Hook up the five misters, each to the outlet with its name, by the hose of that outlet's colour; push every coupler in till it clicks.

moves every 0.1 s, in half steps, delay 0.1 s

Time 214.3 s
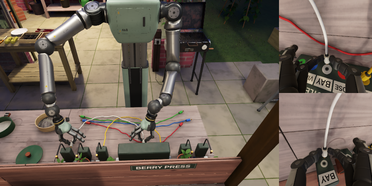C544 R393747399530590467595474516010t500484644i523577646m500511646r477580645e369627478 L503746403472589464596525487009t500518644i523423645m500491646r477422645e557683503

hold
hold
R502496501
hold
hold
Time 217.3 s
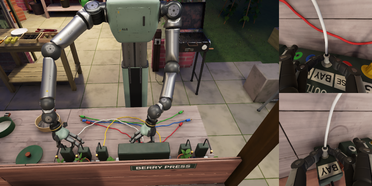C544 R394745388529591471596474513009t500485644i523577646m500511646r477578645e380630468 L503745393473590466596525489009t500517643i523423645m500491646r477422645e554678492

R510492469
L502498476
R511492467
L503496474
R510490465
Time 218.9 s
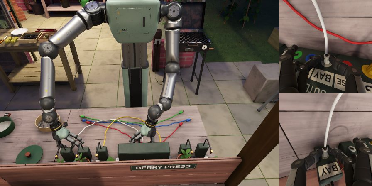C544 R394745389529591469595474514009t500485644i523577646m500511646r477578645e377628470 L503745393472589465596525490009t500517643i523423645m500491646r477422645e554678493

Rt500499500m500500501 Lt500501500m500500501
Rm500501500 Lm500499500
Rt500499500
Rm500500499 Lt500501500m500500499
Rt500498499m500502499 Lt500503500i500498499m500498499r500498499
Rt500493500i500508496m500508500r500508496 Lt500508500i500491495m500492499r500491496
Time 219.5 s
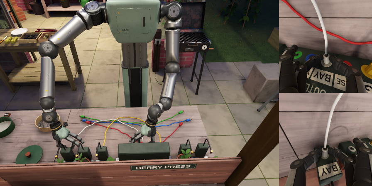C544 R393745389529590469595474514013t500483644i523577646m500514647r477578645e377628470 L503745393473589465596525490014t500519644i523423645m500488647r477422645e554679493

Rt500491501i500514492m500510500r500514492 Lt500509501i500486492m500489499r500484491
Ri500519488m500508500r500517490 L501498503t500506501i500486492m500491500
Rt500497501i500517488m500503500r500513491 Lt500502501i500487492m500496501r500487491
Rt500501500i500513491r500512492 Li500490493r500491493
R502494501r500509493 L504496502t500498500i500491493r500493495
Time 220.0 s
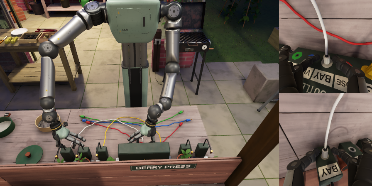C544 R393745389529590469595474514030t500475645i523594636m500523646r477593636e377628470 L503745393473590465596525489031t500527645i523408637m500478646r477407636e554679493

R499484506i500504497 L505484507t500497500i500493495r500495497
R495472513t500501500 L509468516r500497498
R493460526 L509452533r500497498
R490452538r500501499 L512444548500498500500e492520544
R494450552500508500500 L519450561501488498500r500497497
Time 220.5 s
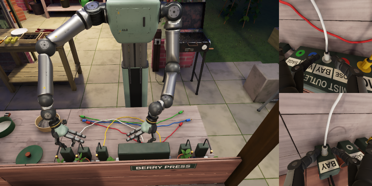C544 R392740392529590469595474514028t500476645i523602630m500522646r477602630e372624473 L504739396472589465596525489028t500524645i523398629m500478647r477400631e555681497

R499454564502516501500 L529460564504476497500r500498498
R505466557504524502500 L535476553505468498500
R507480545504528505500 L537490541505464498500r500498498
R509490537504532505500 L538496535505462496500r500497497
R511494534504532505500 L538496535505462496500
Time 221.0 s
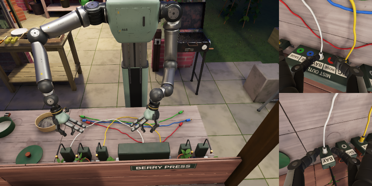C544 R391731406522591466597476498028t500477645i523602630m500522646r477603629e360616486 L512730411482591462596524512028t500524645i523398629m500478647r477399631e554686513

R508494534504532505500 L535494535504462497500
R507492536505532503500 L537494536505464498500
R507492536505532503500 L537494536506464497500
R508496534504532505500 L535494535505464496500
R509496533504532505500e503498495 L538496535505464496500
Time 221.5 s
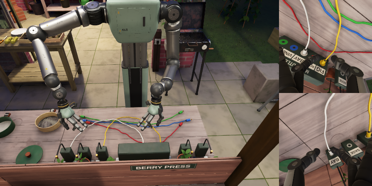C544 R393729414509593465592480467028t500477645i523602630m500522646r477603629e357615491 L522729420497593463587520546028t500524645i523398629m500478647r477399631e561687521

R509496533503532504500e503498495 L538498535504462497500
R508496534503532504500 L538498535504462497500
R507498536504532505500t500499500m500501500 L540500536505464496500
R508500534504532505500 L539502537506464497500
R510504535504532505500 L539504537505464498500t500501500m500499499
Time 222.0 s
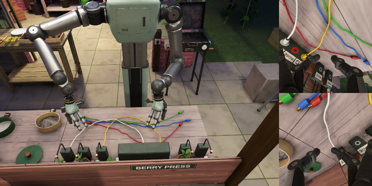C544 R394729423495595468579484440028t500477645i523602630m500522646r477603629e357615491 L532729429512594469566516574028t500524645i523398629m500478647r477399631e569687525

R510504535504532505500 L539504537504464497500
R507504536504532505500 L541506537505464496500m500499500
R508508539504532505500 L542510539506462497500
R509510537504532505500 L542512539505462498500
R508512539504532505500e524512470 L544512540504464497500
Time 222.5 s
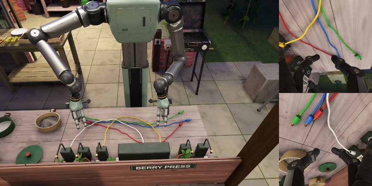C544 R396731433483595475558489419030t500476645i523602630m500523646r477603629e359618487 L543731439523595480537510592030t500524645i523398629m500477647r477399631e574686529

R508514539504532505500 L544514540505464496500
R508516539504532505500 L546518541505464496500
R510518540504532505500 L546520541506464497500
R509518542504532505500 L546520541506462497500
R507518541504532505500 L546520541504462497500
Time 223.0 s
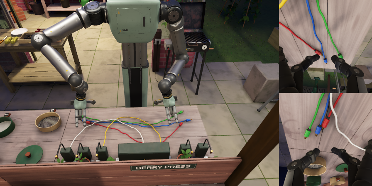C544 R398736443473595485531494405030t500476645i523602630m500523646r477603629e365622481 L555736450530595494504505600030t500524645i523398629m500477647r477399631e578685535

R507520538504532505500 L545520543504464497500
R507518536504530505500 L544520540504466497500
R507514533504526505500 L540518536504468497500
R506512526503522504500 L534514530504472497500
R505510521502516501500 L526510523504480497500
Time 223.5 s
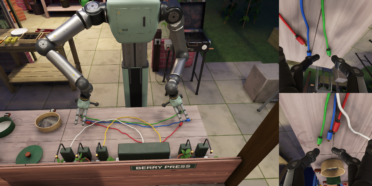C544 R399741453467594497504499400030t500476645i523602630m500523646r477603629e370628477 L566741461531595508470501596030t500524645i523398629m500477647r477399631e579684541

R503506515502510501500 L516506516503488499500
R500502509502506501500 L509502509501494498500
hold
hold
hold
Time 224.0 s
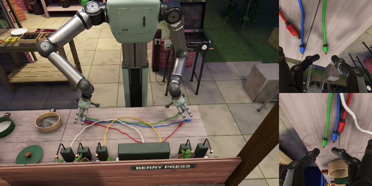C544 R400743456466594502495500400030t500476645i523602630m500523646r477603629e371630477 L570743465532594514460500592030t500524645i523398629m500477647r477399631e580684543

hold
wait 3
R489504508500504500500 L502512501
R480512512500508500500 L504524502500498500500
R480524512 L504530502
R489534508498504499500 L504532500499498502500
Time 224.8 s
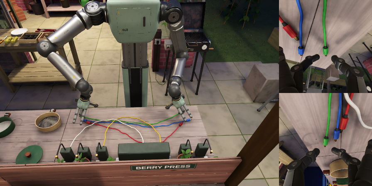C544 R397745457466594503491500400030t500476645i523602630m500523646r477603629e370630478 L571747464532594514459500591030t500524645i523398629m500477647r477399631e579684543

R495540504e513514493 L504530500
R504538500t500501500m500499500e520518488 L504524502t500499500m500502500r500498498
R515524497t500504500m500496500 L502520501t500496500m500506500
R520512497 L502518501
R514504496t500504500m500496500 L501510503t500496500m500506500
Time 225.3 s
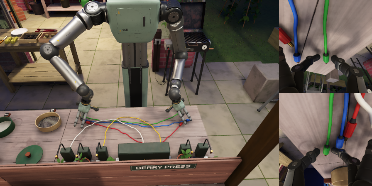C544 R398754457466594503490500401026t500477645i523602630m500521646r477603629e373635477 L571754464531594514459500591025t500523645i523398629m500480647r477400631e578684542

R505500496t500504500m500496500 Lt500496500m500505500
R502500496t500504500m500496500 Lt500496500m500505500
R502500496t500504500m500496500 Lt500496500m500506500
Rt500504500m500496500 Lt500495500m500505500
Rt500504500m500496500 Lm500506500
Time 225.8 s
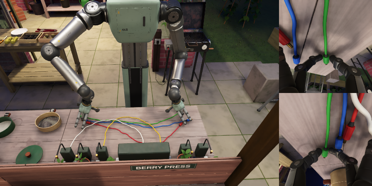C544 R399754456466594503490500401016t500482645i523602630m500515646r477603629e374635476 L571754464531594514459500591016t500519645i523398629m500486647r477400632e578685542

Rt500500501m500500501 Lt500499500m500501500
Rt500508497i500499501m500487495r500497502 Lt500491496i500502502m500515493r500499499
Rt500517492i500496504m500474486r500494505 Lt500482492i500505504m500527485r500502501
Rt500524488i500494505m500466479r500494505 Lt500476487i500506505m500536477r500505504
Rt500520490i500493506m500472484r500494505 Lt500476488i500506505m500534479r500506505
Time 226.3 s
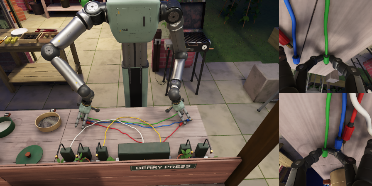C544 R399754456466594503490500401010t500484644i523600631m500512645r477599632e374635476 L571754464531594514459500591010t500517644i523401632m500489646r477403634e577685542

R502498501t500515494i500494505m500480491r500494505 L502500501i500506505r500505503
R501488503499496502500t500511496i500494505m500486494r500493505 L501486503498504499500i500506505r500503502
R500474504498490499500i500493505r500493504 L500468504497512501500i500507505r500503502
R498464508498482499500r500493504 L498456508497520501500t500483493m500527486r500506504
R494458511496476498500r500493504 L493452512497526501500t500489496i500504503m500518492
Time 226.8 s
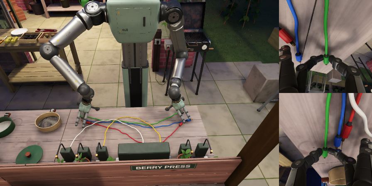C544 R399751456467594501495499400010t500484644i523591639m500512646r477589639e373634477 L571750464531594511464501593009t500516644i523409639m500489646r477410639e579684544

R491458511497472496500i500498501r500493504 L486456513496532503500t500491497i500503502m500516493r500504502
R489462512496468495500i500498501r500493504 L482462513495536504500
R488468514495466497500i500498501r500493503 L477470512495538504500i500501500
R488470514495466497500i500497502 L475476512495538502500t500489496r500503501
R490474510496466495500 L475478512495538502500i500501500r500504502
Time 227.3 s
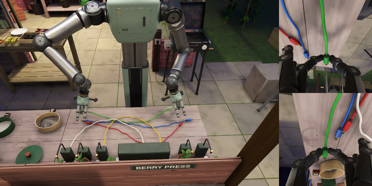C544 R396741459471595488524495403010t500484644i523587641m500513646r477580644e363626485 L566740467530595497496504600011t500517644i523413641m500489646r477415642e584681551

R492478507496466495500e466468545 L472480510495538504500t500488496i500504502m500518492r500504502
R493480501495466497500 L465482506495536504500t500489496i500505503m500516493r500504502
R497484496496466495500 L457484499496538503500i500505503
R502486488496466495500 L444486485496538503500i500504502
R507488479496466495500 L430490470495536504500t500488495i500502501m500518491r500502501
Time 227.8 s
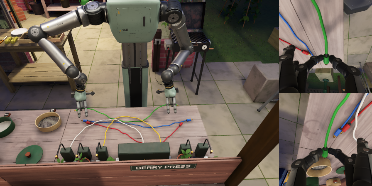C544 R394736459480595476553490416010t500484644i523585642m500513646r477578645e354619497 L556735468525595483531509595011t500517644i523418644m500489646r477421645e590677555

R513492468496466495500 L418494459495538504500t500486494m500522489
R517494461495466497500 L409498454495538504500t500483493i500501500m500525487
R520496459495464497500 L405498452494538503500t500481491m500528484
R520496459494466494500 L408496451494536503500t500479490m500531482
R520496459494466494500 L411496451495536504500t500477489i500502501m500534479
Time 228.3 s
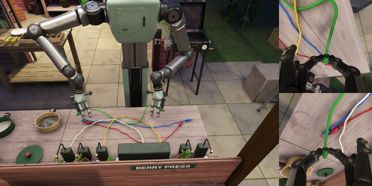C544 R398735449492594468576485437010t500484644i523585642m500513646r477578645e352617501 L532734456515595471562514578010t500516644i523421645m500489646r477422645e587681540

R521496457496466495500 L411498451496538507500
R522500455495466497500e508498477 L415502451494538506500
R524502452495466497500 L417504447495538504500
R526506448496466495500 L422506443495538504500
R527508447496466495500 L424508440495536504500
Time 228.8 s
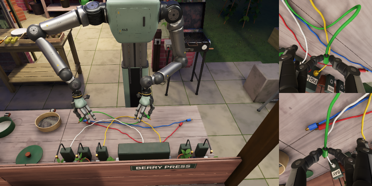C544 R405735436506593464592480465010t500484644i523585642m500513646r477578645e354616497 L508734441500593465584519551009t500516644i523422645m500489646r477422645e574685525

R528510445496466495500 L429512438494536503500
R530512441495466497500 L432512437495538504500
R532514438495466497500 L435514436495538504500e459488434
R532516438496466495500 L436514435494538506500
R530518437496466495500e542516445 L436514433494538506500
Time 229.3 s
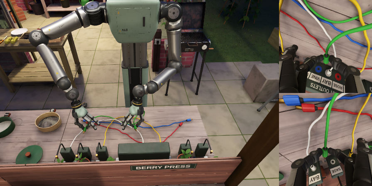C544 R413739419522591465597476497010t500484644i523585642m500513646r477578645e360620487 L488738423485592463596523517009t500516644i523422645m500489646r477422645e562685509

R528520438495470497500e546518445 L440516435495534504500
R518524442496480498500e546520450 L459526438496524503500
R511530451498490499500 L481534444496514503500
R506520460 L494524453
R504508472 L501508469
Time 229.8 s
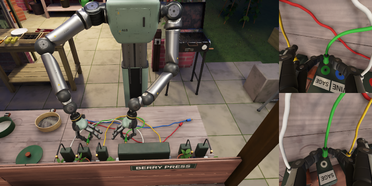C544 R418746403531590468595474517010t500484644i523585642m500513646r477578645e371625474 L476746406474590465597525494009t500516644i523422645m500489646r477422645e552678491

R503500486 L503500486
R501498498 L504498497500500500500t500482492i500501500m500527485r500501500
Lt500488495i500502501m500518491r500502501
Lt500490496m500515493
Li500501500m500516493
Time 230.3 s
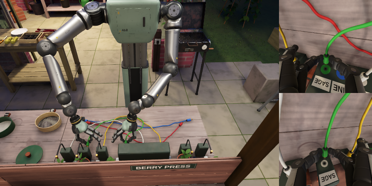C544 R418747400531590468595474517010t500484644i523585642m500513646r477578645e374627472 L476746402474590465596525494010t500516644i523423646m500489646r477423646e550676488

Li500499499r500500499
L504498502
L504498502
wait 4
R502494492 L500496491500496500500
R502490480502500501500 L500492484502494501500
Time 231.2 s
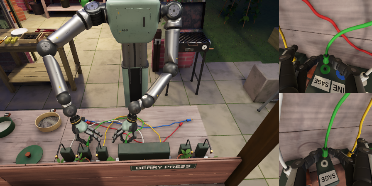C544 R418747400530590467595474517010t500484644i523585642m500513646r477578645e374627472 L477746402474590465597525494010t500517644i523423645m500489646r477423645e550676488

R502490476 L499492481
R502492480503502499500 L502494485502498501500
R503494486 L502496488500498500500
R502494488 L502496492
R501496489499500502500 L502496492
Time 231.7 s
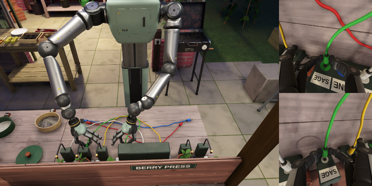C544 R418745395530590469595473515010t500484644i523585642m500513646r477578645e377627469 L476745397475590465597526497010t500517644i523423645m500489646r477423645e547673484

R501496489 L501496489
R504496489 L501496489
R503498490 L502498492
R501498494t500512495i500501499m500483493 L502498496
Rt500515494m500480491 Lt500488495m500520490r500499500
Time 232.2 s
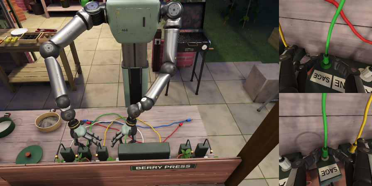C544 R418745392530590469595474515010t500484644i523585642m500513646r477578645e379627467 L476745395475590465597526497010t500517644i523423645m500489646r477423645e546672482

Rt500517492m500476488 Lt500485494m500524488
Rt500519491i500498501m500473486 Lt500483492m500527485
Rt500522489i500497502m500468482 Lt500479490m500531481
R503496495500502500500t500523488m500467481 L502498496t500477489m500534479
R503496490500504500500 L504498493497502501500
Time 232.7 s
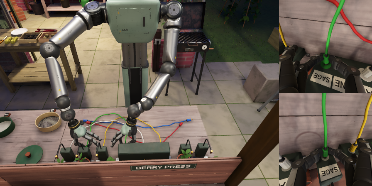C544 R418745392530590469595474515009t500485644i523584643m500513646r477578645e380628467 L476745395475590465597526497009t500516644i523423645m500489646r477422645e545671482

R505494478i500500499 L505496482
R505490466497502501500 L507496474
R507490463 L506496473
R506488460t500522489i500497501m500466480 L506496473
R506490460i500495502 L506496473
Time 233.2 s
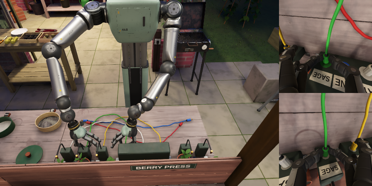C544 R418745390529591470596474513009t500486644i523583643m500513645r477578645e383628465 L476745393474590465597526495009t500516644i523423645m500489646r477422645e544670480

R507492463 L505498475
hold
R507492470 L502500483
R507490467 L505498482
L506498481
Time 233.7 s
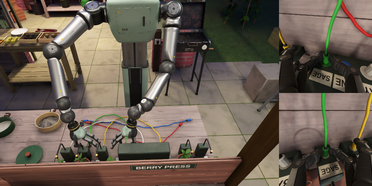C544 R418745389529591470596474513009t500486644i523578645m500513645r477578645e384629464 L476745392474590465597526495009t500516644i523423645m500489646r477422645e543669479

R506490464 L505498478
hold
hold
R505492482 L504498489
R502494496 L503498499
R501496503 L503498504
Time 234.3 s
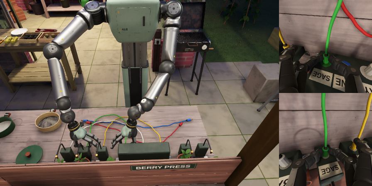C544 R418745389529591470596474513009t500486644i523578645m500513646r477578645e384629465 L476745392474590465597526496009t500516644i523423645m500489646r477422645e543669479

R501496507 L502498505
hold
R502498505
Rt500517492i500498501m500473486r500499501
Rt500511496i500497502m500482492r500497502
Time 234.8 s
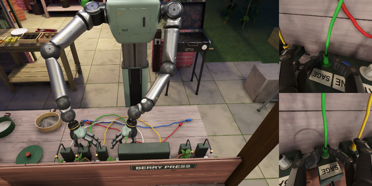C544 R418745389529590468596474513009t500486644i523578645m500513646r477578645e381628466 L476745392474590464597526496009t500516644i523423645m500489646r477422645e545670480

Rt500509497i500498501m500484494r500498501 Lt500483493i500501500m500527485r500501501
R502498505t500511496m500482492r500499500 Lt500489496i500502501m500519491r500503501
R502498505t500514494i500501500m500478490r500501499 L502498505t500491497i500501501m500516493r500502501
Rt500516493m500475487 L501498507r500501500
Rt500518491m500472484 Lt500489495i500499500m500518491r500498499
Rt500521490m500469482r500501500 Lt500486494m500522489
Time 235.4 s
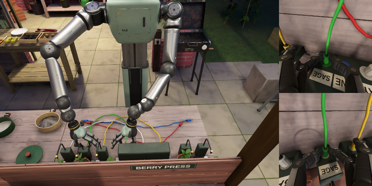C544 R418745389529590468596474513009t500485644i523577646m500513646r477577645e380628467 L476745392475590464597526496010t500517645i523424646m500489646r477424646e545671481

Rt500523488m500466479 Lt500483493m500525487
Ri500500499 Lt500481491m500528484
Rt500512495m500482492 Lt500490496m500515493
Rt500499500i500501500m500499500 Lt500501500m500499500r500501500
Ri500501500m500501500
Rt500499500 Lt500501500m500499500
Rt500499500m500500499 L502500505t500501500m500499500
Rt500499500i500501500m500501500r500501499 Li500498499m500499500r500498499
Rt500495500i500503499m500505500r500503498 Lt500505500i500497499m500494500r500496499
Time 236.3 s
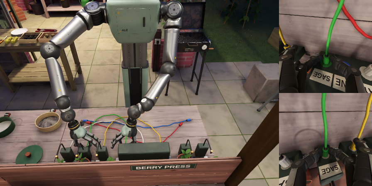C544 R418745390529590468596474513014t500484644i523578645m500515646r477578645e380628467 L476745393474590464597526496014t500519645i523423646m500487647r477424645e545671481

Rt500492500i500513493m500507500r500513493 Lt500508500i500486493m500491500r500486493
Rt500494500i500514492m500507500r500517490 Li500486492r500485492
Ri500513492m500504500 Lt500503500i500487492r500484490
Ri500511492m500501500r500511492 Li500490493r500486490
Ri500509493r500508494 Lt500498500i500489492r500489492
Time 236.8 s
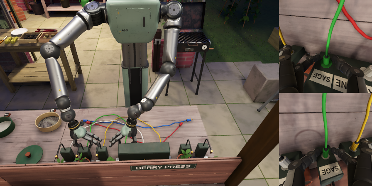C544 R418745390529590468596474513027t500477645i523591638m500522646r477592637e380628467 L476745393474590464597526496029t500526645i523410639m500479647r477409638e545671481

Ri500508493 Li500491493r500494495
Ri500506495r500504497 Li500494495r500496497
R500490504r500503498 L504490505
R494476511r500503498e490482501 L508476511
R492460523e475468512 L510460524
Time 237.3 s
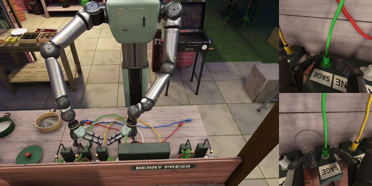C544 R418745390529590468596474513028t500477645i523602629m500522646r477601630e380628467 L476745393474590464597526496028t500524645i523398630m500478647r477398629e546671481

R489446540 L510446540
R491444554502508501500 L520446555501494498500
R492452564504520502500 L539454562502482496500
R495466559503530504500 L556468556504472497500
R496482548504534505500 L567484544506466497500
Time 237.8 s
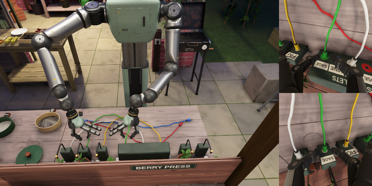C544 R415733401526591467596475506028t500477645i523603629m500522646r477603629e368618476 L481732404478590463597525502028t500524645i523398630m500478647r477397629e553677491

R498490537506536506500 L573492533507464495500
R498494533506538506500 L574494532506464494500
R498494533504536505500e497494501 L571494532505464496500
R497492535504536505500 L573494533505462496500
R494492536504536505500 L574494536506462494500
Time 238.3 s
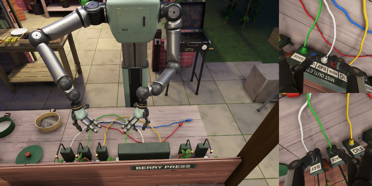C544 R413730411511593465594479473028t500477645i523603629m500522646r477603629e364617480 L500730414493593463592521534028t500524645i523398630m500478647r477397629e558683505

R496496537506536506500 L573496533506464494500
R496500537506536506500 L574500532505464496500
R498500533503536506500 L576500533505462496500
R495502534503536506500t500499500m500501500 L577502534506464494500t500501500m500499500
R496504537506536506500 L579506535506464494500
